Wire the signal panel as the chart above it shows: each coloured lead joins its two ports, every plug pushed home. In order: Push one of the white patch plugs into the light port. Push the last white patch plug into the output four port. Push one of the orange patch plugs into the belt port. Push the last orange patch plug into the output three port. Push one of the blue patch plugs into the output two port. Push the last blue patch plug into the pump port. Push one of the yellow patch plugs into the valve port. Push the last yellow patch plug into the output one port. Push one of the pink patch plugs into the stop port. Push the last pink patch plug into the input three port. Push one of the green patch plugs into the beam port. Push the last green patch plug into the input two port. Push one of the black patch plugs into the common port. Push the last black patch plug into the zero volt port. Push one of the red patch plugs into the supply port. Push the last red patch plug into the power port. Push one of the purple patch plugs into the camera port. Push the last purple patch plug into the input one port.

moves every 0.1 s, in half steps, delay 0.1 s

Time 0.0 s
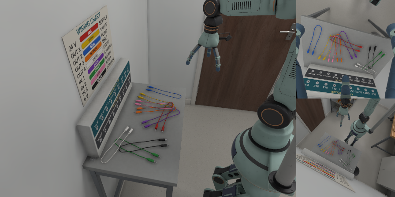C539 R567616464501600500456500410142t500418647i571541647m429541647e624542400

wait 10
B502502500
B506509500
B511517500
B515524500
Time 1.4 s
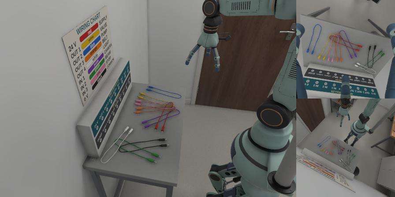C539 R564616463500600500456500410142t500418647i571541647m429541647e620542398

B518528499
B519530499
B518529500
B516525500
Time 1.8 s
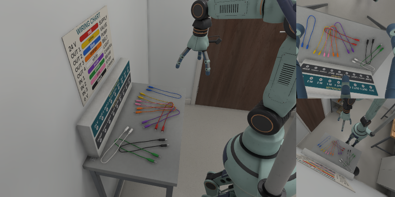C539 R551616454501600500456500410142t500418647i571541647m429541647e608542390

B512518500
B506509500
hold
hold
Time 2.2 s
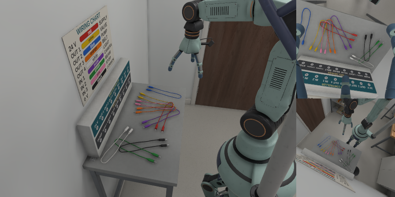C539 R545616451501600500456500410142t500418647i571541647m429541647e602542387

hold
hold
hold
hold
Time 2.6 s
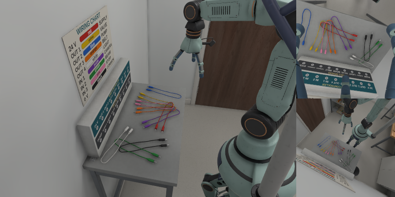C539 R546616451501600500456500410142t500418647i571541647m429541647e603542387

hold
R481502493503500499500t500512500i490494500m510494500
R459506485505498498500
R431514476509496495500t500510499i491495499m509495499
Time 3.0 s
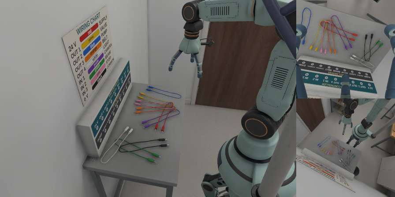C539 R542617450502600502456502410128t500428647i562536647m438536647e602542388

R408518470511498496500t500507499i491495499m509495499
R394520463511498496500t500506500i490495500m510495500
R390520461510496498500t500506500i490494500m510494500
R389522463508496497500t500506500i489494500m511494500
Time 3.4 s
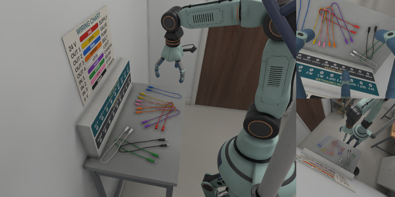C539 R520621443505599510459512410106t500436647i551530647m449530647e592544395

R389522463508498497500t500507500i490494500m510494500
R389524463510498498500t500508500i490494500m510494500
R389526463510498498500t500508500i490494495m510494495
R389528463508498497500t500509500i490494492m510494492
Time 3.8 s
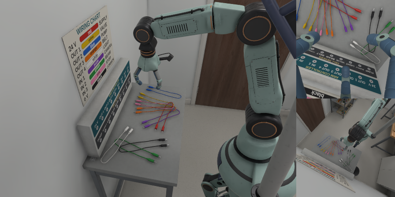C539 R496626435509598518461520410080t500446646i539522645m461522645e573550398

R388528465508496497500t500509500i488493487m512493487
R390530466510496498500t500511496i490494491m510494491
R396536468512496499500t500512491i491495494m509495494
R415540478512496497500t500512489i491495498m509495498
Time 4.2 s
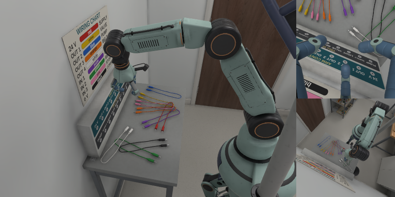C539 R472633427511596525464528411050t500460642i525515633m475515633e550564397

R442538488510498498500t500513490i495497499m505497499
R471524495i495497500m505497500
R492508498502500501500t500507498i496498500m504498500
Rt500505500
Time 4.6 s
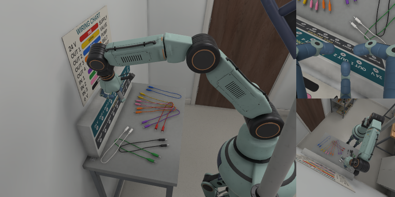C539 R464638425512595530465532412031t500473633i518511633m481511633e542571396

Rt500505500i498499500m502499500
Rt500506500
R501506503t500504498i498498498m502498498
R502516501t500501500i500499500m500499500e500518500
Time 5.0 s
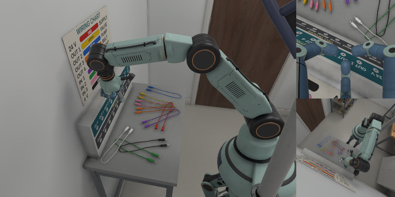C539 R464638425512595530465532412023t500479632i516510632m484509632e542571396

R503528499t500502499i497498498m503498498e500536500
R504536497t500500501i500501501m500501501e500552500
R501536498500498500500t500501501i501501501e500554500
R499548502e498556499
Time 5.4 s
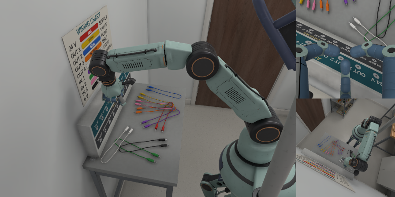C539 R465646425512595530466532412021t500480633i516509632m485509632e543580396

R497552501t500501500e500554500
R499548502m499500500e500552500
R500540500e500548500
R500538500e500544500
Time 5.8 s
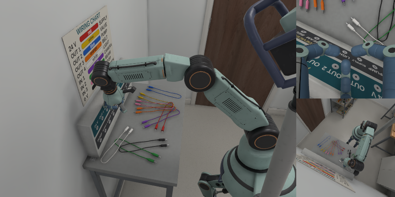C539 R464657425512595530466532412022t500481633i516510633m484509633e543592396

R498540499e500544500
R497542501e500544500
R500542500e500542500
R500542500e500542500
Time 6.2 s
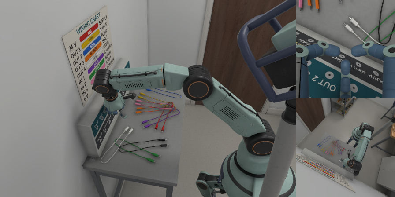C539 R464666426512595530466532412022t500481633i516510633m483509633e542601396

R500542500e499542502
R499542502e499542502
R499544502e499540502
R500540500e499538502
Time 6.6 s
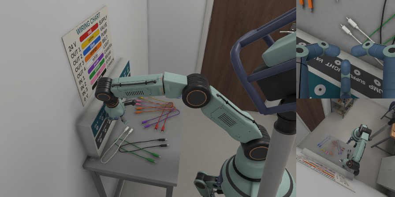C539 R464676426512595530466532412022t500481633i516510633m483509633e542611396

R498540499e499538502
R498538499e499538502
R500540500e501536503
R502536501e501536503
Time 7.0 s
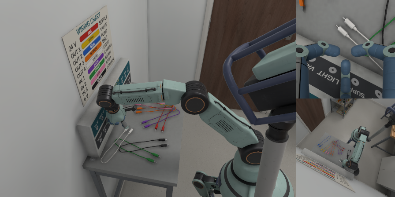C539 R464684425512595530466532412022t500481633i516510633m483509633e542619397

R500528500e501536503
R500516500e502526501
hold
hold
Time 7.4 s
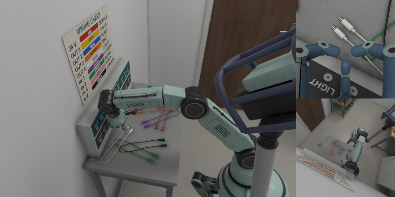C539 R464688425512595530466532412022t500481633i516510633m483509633e543624397

hold
hold
hold
R504528515496504503500
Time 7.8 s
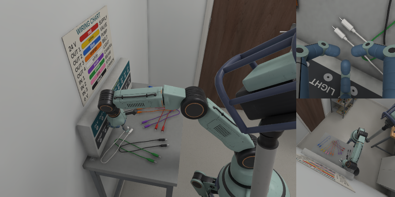C539 R464688425512595530466532412022t500481633i516510633m483509633e543624397

R508554530494506504500
R507562532494504504500
R507556523496502503500
R505542513497502501500
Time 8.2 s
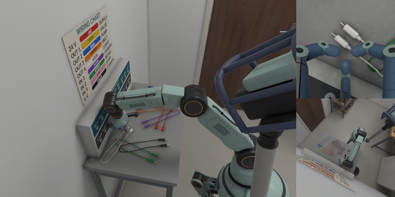C539 R465700431511596526462528412022t500481633i517510633m483509633e543624401

R503530508
R501526503
R500522500t500505500i496498500m504498500
R500520500t500504501
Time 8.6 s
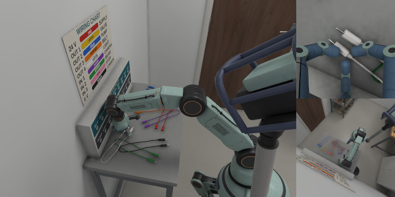C539 R466704433511596526462528412020t500481631i515509632m484509633e542625401

R498520499t500503501i496498500m504498500
Ri496497500m504497500
Rm504497500
R499518497i501500501m504497500
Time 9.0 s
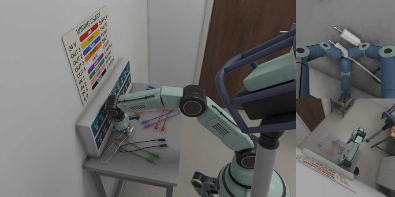C539 R466705433511596526462528412011t500485629i511506632m489506633e542625401

Rt500496504i499500500m501500499
R500514500t500498503i496498498m504498497
R499510502
R501504503t500499503i496498498m505498497
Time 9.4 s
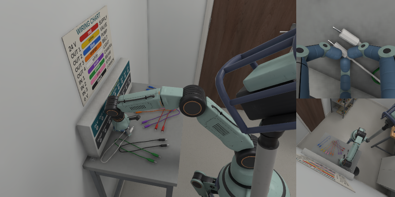C539 R466705432511596525462528412010t500484628i511506632m490505632e542625401

R503496504t500500502i495498497m505498496
R502484505m506497496
R502470505t500502501i493497496m507496495
R501454503t500503500i493497496m508497496
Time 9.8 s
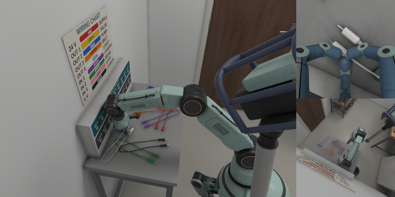C539 R466701433511596525462528412008t500485630i510504631m491504631e543624402

R500450500t500503499i492497495m508497495
R501468498t500503499i492497495
R500490500i491496494m509497494
Rt500502499m509497493
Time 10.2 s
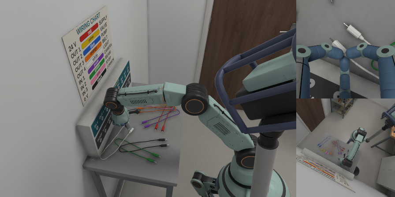C539 R466694433511596525462528412006t500487629i510504632m491503632e544623401

R500500500t500504499i489496493m511496493
R501496498502498501500
R504476497505484498500
R509456495512468494500
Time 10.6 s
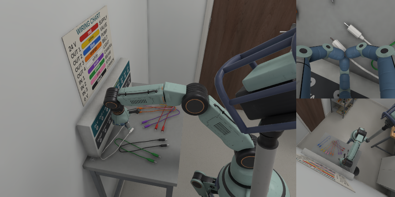C539 R467692433510596528466529410002t500490628i509502632m492502632e545622401

R517458492517454492500t500502500i489496493m512496493
R520468490519444492500
R523478489521442492500i488496493m512496492
R524484487521440492500t500503499
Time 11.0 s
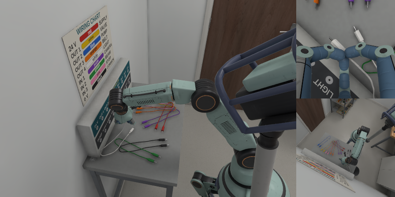C539 R470685432501590543504543410002t500490629i509502633m492501633e555613396

R526490488521438492500
R523496489521440492500m513496491
R520500490520442490500i487496491
R516502490520440490500
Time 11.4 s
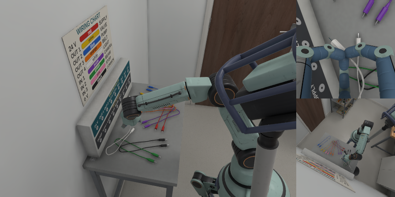C539 R475683429484583554546554430002t500491629i509502633m492501633e567605394

R510506494521440492500
R505508494521440492500
R495510496519440492500t500503499
R485510499519440492500
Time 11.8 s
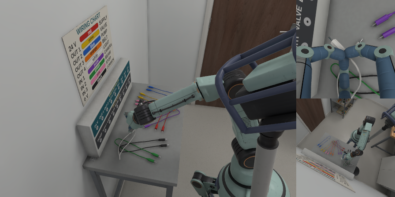C539 R475685428464576554574558467002t500491629i509502633m492501633e576600394

R469512505519442492500
R456514508519444493500
R451512510513458495500
R454508509507478499500
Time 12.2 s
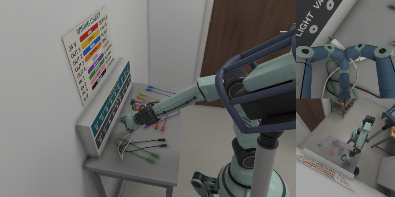C539 R466687429448572547583555507001t500491630i509502633m492501633e575601395

R471504506504492500500
R489502504502498501500
hold
R502500501
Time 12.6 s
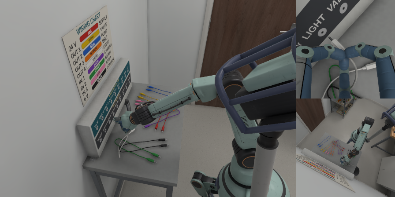C539 R462688430447571546583555511001t500491630i509502633m492501633e572602396

hold
hold
R494498499
R487496500
R484496501499500497500
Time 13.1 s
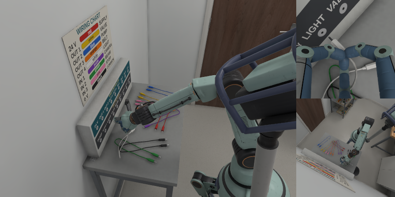C539 R461688430447571546583555511001t500491630i509502633m492501633e571603396

R482496500
R487500500
R491506500
R493508501
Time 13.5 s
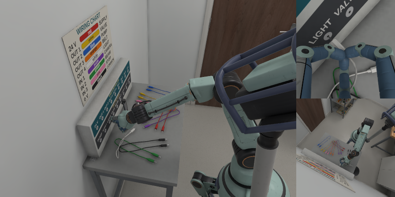C539 R458687430447572546583554511001t500491630i509502633m492501633e569604396

R494508499
R494504499
R493498501
R492498503
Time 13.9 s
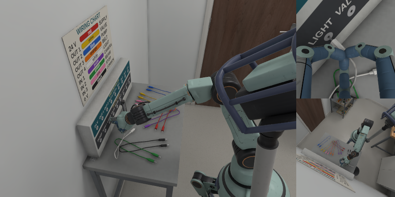C539 R457688430447572546583554511001t500491629i509502633m492501633e568605396

Rt500503499
R495500502
hold
Ri487495491
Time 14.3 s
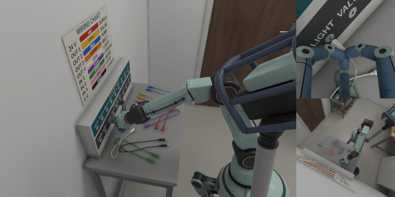C539 R456688430447572546583554510001t500491629i509502633m492502634e567605396

hold
hold
R490500502502496505500
R486500502502494510500
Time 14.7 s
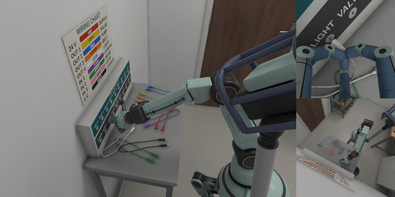C539 R456688430447571546583555511001t500492630i509503633m492502634e567605396

R482500505503494512500
R476500504504492515500
R473502505502492514500
R471502506500494509500t500502499m514493491
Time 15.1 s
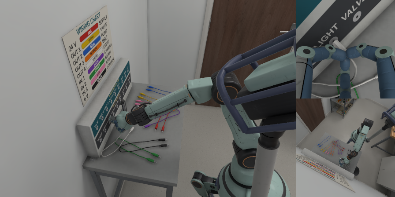C539 R454687431438565544577562516001t500493629i509504633m491504633e568605396

R479504503500498504500
R481504502
R495504502m514492491
R507504499
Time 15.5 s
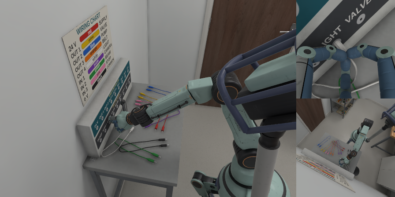C539 R453687431436563544575564517001t500493629i509505633m492505633e568604397

R507504499
hold
Ri486495490m514495490
hold
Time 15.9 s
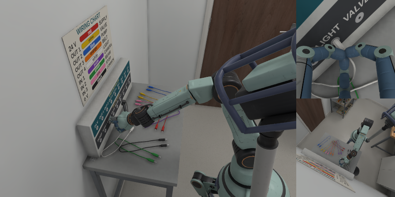C539 R454688431435563543574565517001t500491630i509502634m492502634e569604396

hold
Rt500500499i491498493m509498493
Rt500495501i500503497m499504497
Rt500491503i507507499m492508499
Rt500491502i508508499m491509499
Rt500493502i508507501
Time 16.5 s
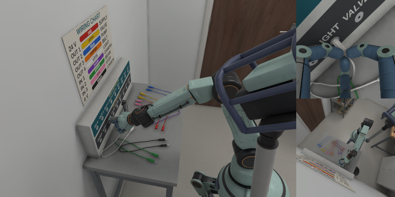C539 R454688431435563543574564517015t500484632i514507632m487508632e569604396

R500500500i503503501
Rt500499500m499500500
Rm500500501
R503500499t500501500i500499500
R507498499
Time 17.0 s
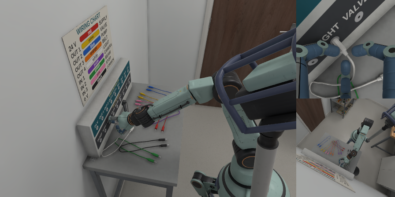C539 R454688431435563543574565517023t500480632i517510633m483510633e569604396

R521492492500502500500
R538486485497508501500
R551480477488528503500
R556478476479548503500
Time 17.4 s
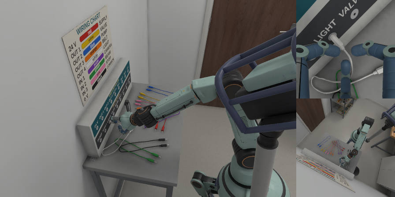C539 R461686428437563546575566512022t500481633i517509633m483510633e575601395

R548482478476558504500
R535488483476560504500
R521492488474562503500
R515494492473562505500
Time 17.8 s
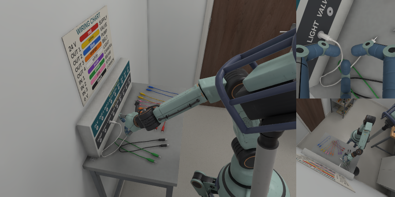C539 R471682425456570557568567469022t500481633i517509633m483510633e575601393

R507498494473562505500
R501502498476560504500
R497506501476560504500
R496508505475562506500
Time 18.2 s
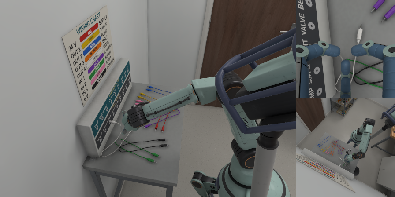C539 R473682424480580557541560431022t500481633i517509633m483510633e566605393

R493508506475560506500
R492512507476558504500
R491516509476558504500
R493518510475558506500
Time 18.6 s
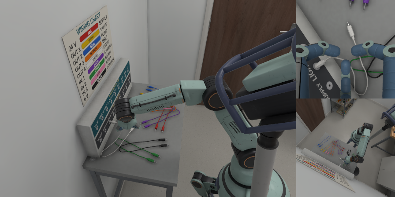C539 R472684425500589545501545411022t500481633i517509633m483510633e556612394

R497520512480548504500
R499520511486534502500
R499512506492518503500
hold
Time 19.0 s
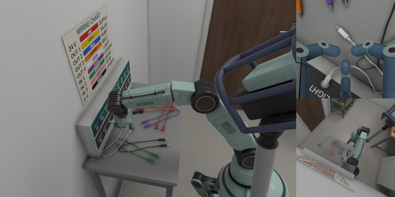C539 R471689426510594531471533410022t500481633i517509633m483510633e551616397

R500500500500500500500
hold
R500506500
R505526509500498500500
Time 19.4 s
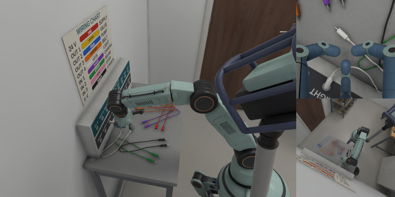C539 R471689426510595531470533410022t500481633i517509633m483510633e550616397

R507550519
R506556520500498500500
R506552516
R506538512500498500500
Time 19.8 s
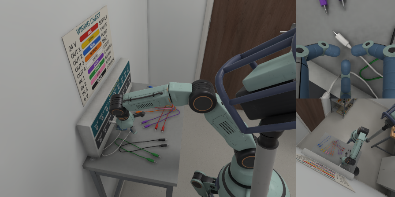C539 R473699430510595531472533410022t500481633i517509633m483510633e550618399

R503526508m500499499
R502524505
R501524503t500505500i495498500m505497500
R500520500t500503501m504498500
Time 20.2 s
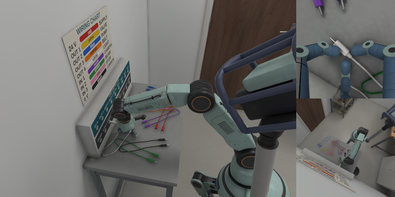C539 R473704432509594531472533410021t500482631i517509633m483509632e549618400

Rt500502502i495497499m504498500
Ri495497499m504498500
Ri498499499m504498500
Ri500500499m504498500
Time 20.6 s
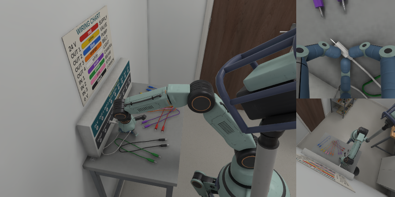C539 R473705432509594532472533410013t500482630i512507633m489507633e549618400

Rt500497503m504497500
R499514497t500499502i495498498m503498498
R500510500t500501501i494497497m504498496
R501504503t500503501i494496497m505498496
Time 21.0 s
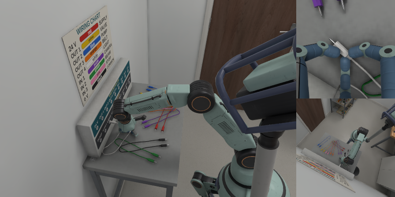C539 R473705432509594532472533410012t500481630i511506632m490504633e549618400

R503496504i493496496m506498496
R503484504t500504500i492495495m507497495
R502468505t500504499i491495494m508496494
R501454503t500504499i491496495m509496494
